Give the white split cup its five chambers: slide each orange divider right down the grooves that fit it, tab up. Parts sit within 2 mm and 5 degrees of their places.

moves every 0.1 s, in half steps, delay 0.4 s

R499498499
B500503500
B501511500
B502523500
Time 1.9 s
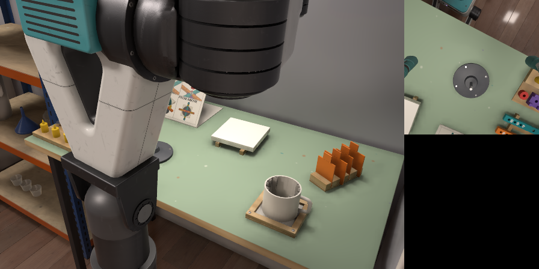C530 R465600479500600500419500559175t500404700i583548700m417548700e544527433

B504535500
B504546500
B505554500
B506560500
B507564500
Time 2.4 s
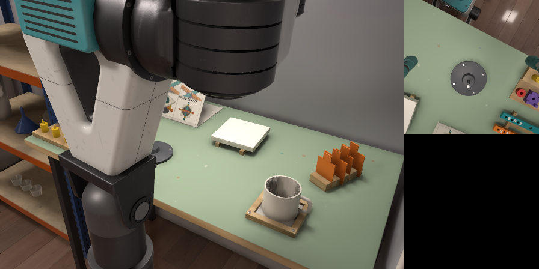C530 R462600482499600500419499559175t500404700i583548700m417548700e540527436

B506567500
B506567500
B506566500
B506562500
B506557500
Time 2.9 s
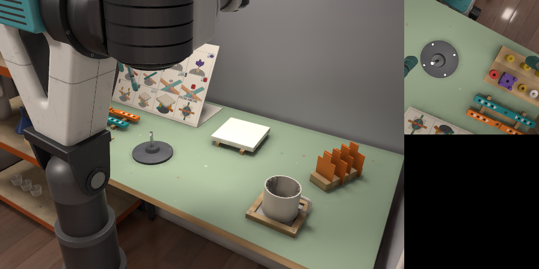C530 R437600504500600500419500559175t500404700i583548700m417548700e517527456

B505550500
B504541500
B503531500
B502519500
B501508500
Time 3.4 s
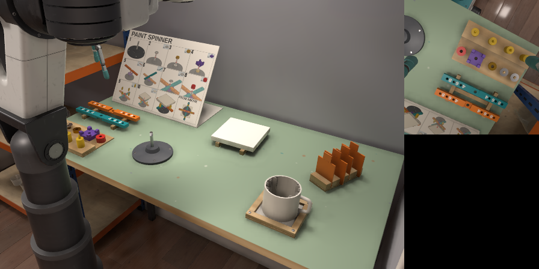C530 R412601526500600500419501559175t500404700i583548700m417548700e494527477

hold
hold
hold
hold
hold
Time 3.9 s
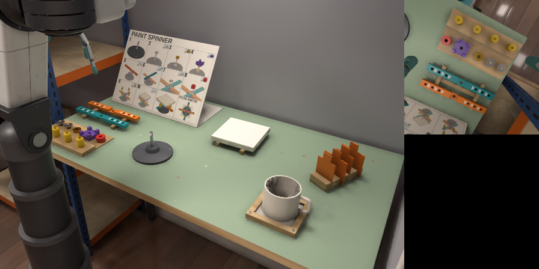C530 R403601534500600499419501559175t500404700i583548700m417548700e484527487

hold
hold
hold
hold
R516498491500506500500t500503500i498499500m502499500
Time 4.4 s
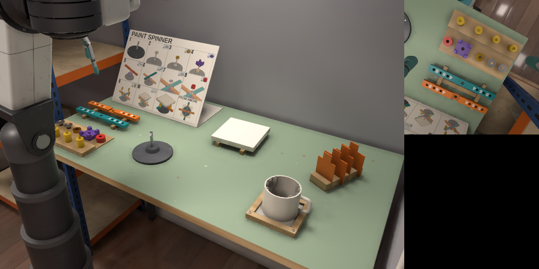C530 R404600533500600500419500559175t500404700i583548700m417548700e483527487

R535500482500512500500t500508500i493496500m507496500
R568502467500520500500t500512500i490494500m510494500
R595502456500530500500t500511500i490495500m510495500
R617502447500536500500t500511500i491495500m509495500
R628502441501540499500t500511500i491495500m509495500
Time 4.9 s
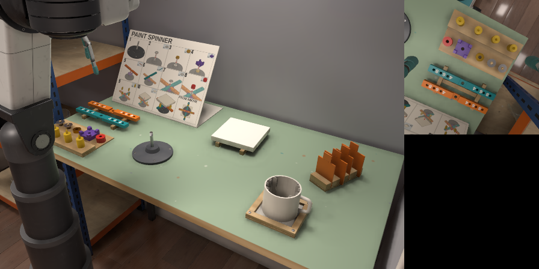C530 R404600533500600500420500560175t500406700i582547700m418547700e483527487

R634504439501540499500t500511500i491494500m509494500
R634504436500542500500t500511500i491494500m509494500e618502413
R634506436500542500500t500511500i491494500m509494500e616500404
R633506437500542500500t500511500i490495500m510495500e606500400
R634506439499542499500t500511500i490495500m510495500e602500392
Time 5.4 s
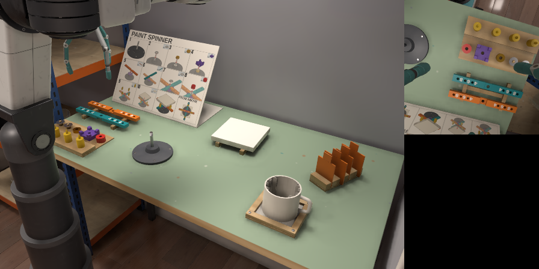C530 R424601525500600501434500575138t500426700i565538700m435538700e501528479

R634504439499542499500t500511500i490495500m510495500
R634506439499542499500t500511500i490494500m510494500
R633506437500542500500t500512500i490494500m510494500
R633506437501542499500t500512500i490494500m510494500
R633506437501542499500t500512500i490494500m510494500
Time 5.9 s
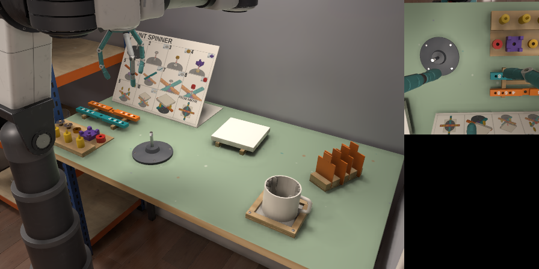C530 R451602513500600501458499591102t500444700i550529700m450529700e523528460

R633506437500542497500t500512500i490494500m510494500
R633506440499542499500t500513500i489494500m511494500e548494366
R633506440499542499500t500513500i489494500m511494500
R633506440500542500500t500513500i489494500m511494500
R634508439501542499500t500506500i489493500m511493500
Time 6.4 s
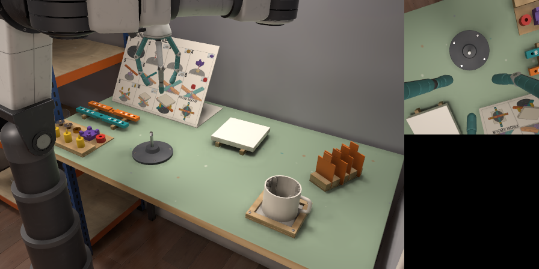C530 R477604501500600502485498599065t500463700i534520700m466520700e539529436

R634508439501542499500t500506500i495497500m505497500
R634508439500542497500i495497500m505497500
R633508437499542499500t500505498i495497498m505497498e503494385
R633510437500542500500t500510497i488493496m512493496e497492394
R633510437501542499500t500499500i499499500m501499500
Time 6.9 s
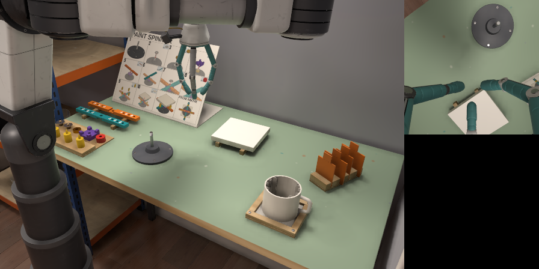C530 R504606489500600502513498599026t500481700i517510700m483510700e547529410

R633510437501542499500t500497502
R634510439501542499500t500495502i505503502m495503502
R634510439501542499500
R634512439501542499500
R633514437500542497500
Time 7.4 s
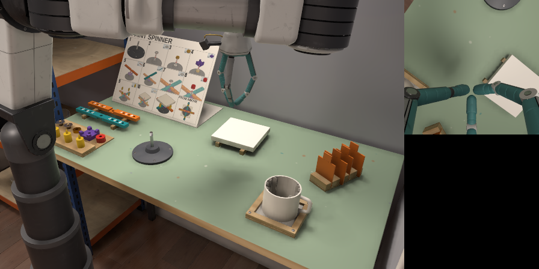C530 R530608477501600502540498592011t500487699i510506698m490506698e548528388

R634516439500542497500
R633516440500542497500
R633520440501542499500
R627522440500542500500e496498484
R620526444501538499500
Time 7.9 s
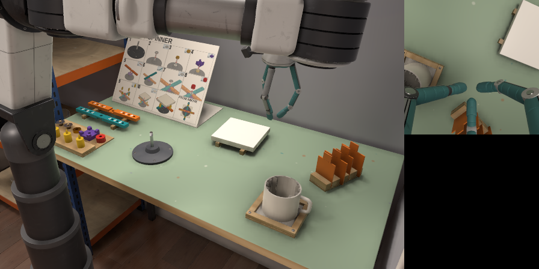C530 R557611466502600502564497577017t500485700i513507699m487507699e545528374

R597530454500530497500
R569530466500522497500
R539522480
hold
hold
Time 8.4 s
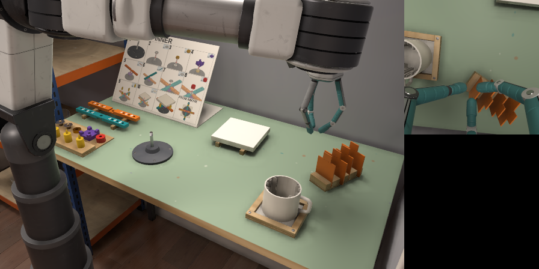C530 R582616455502600502582497557017t500485700i513508699m487507699e544528370

hold
hold
hold
R497496500500502500500
R499504501
R503518506501500499500
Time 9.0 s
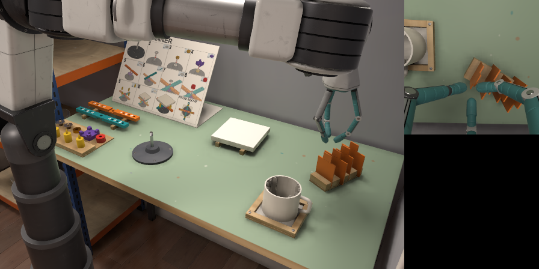C530 R589620451503600502586496550017t500485700i513508699m487507699e544529370

R507536510
R512554516502498496500
R511558515502498496500
R507554510
R501542507
R499534501
R497526500t500506500i496498500m504498500
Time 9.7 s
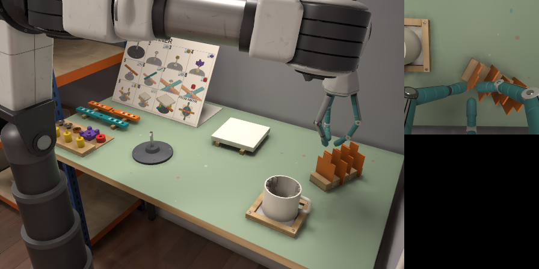C530 R591624453504600502586496550017t500485700i513508699m487507699e545531372

R496518498
Rt500506500i496498500m504498500
Rt500506500i496498500m504498500
Rt500506500i496498500m504497500
Rt500500499i500499500m504497500
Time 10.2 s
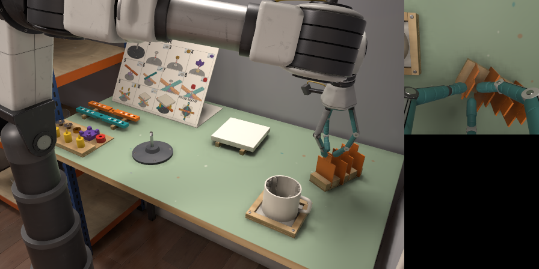C530 R592633454505600503586494551016t500486700i512507699m488507699e545534375

Rm505496500
Rm505496499
Rt500511497i489493496m509493495
Rt500520493i479488490m519488489
Rt500527489i471483485m527483484
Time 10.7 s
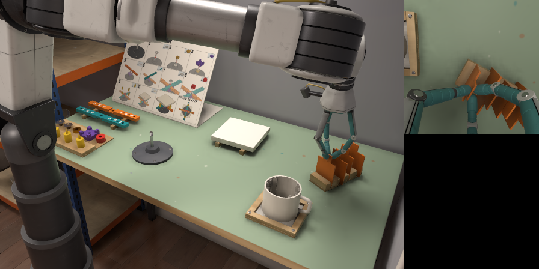C530 R592635454505600503586494551005t500492700i508506700m493506700e545534375

R493494501t500525489i473483485
Rt500523490
Rm525482485
hold
hold
